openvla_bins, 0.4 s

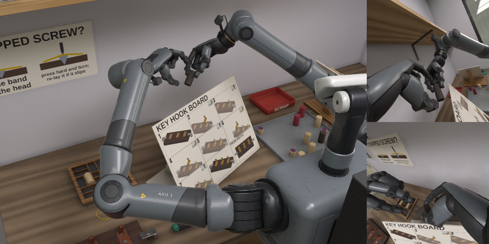R 33 -161 1367, -41 91 -11, -60 -18 78, 8, tips 16 31 123, 25 65 124, 6 45 63, -13 42 57. L -14 -161 1317, 55 34 76, -29 93 -20, 39, tips 17 -8 124, 27 -84 125, 6 -44 75, -13 -40 66. Base. Camera 1793, 1 -80 -60

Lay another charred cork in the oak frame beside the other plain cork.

128 128 128 128 128 128 0 128 128 128 128 128 128 128 128 128 128 128 128 141 134 147 124 126 121 103 128 128 128 128 128 128 128 128 128 128 128 128 128 128 128
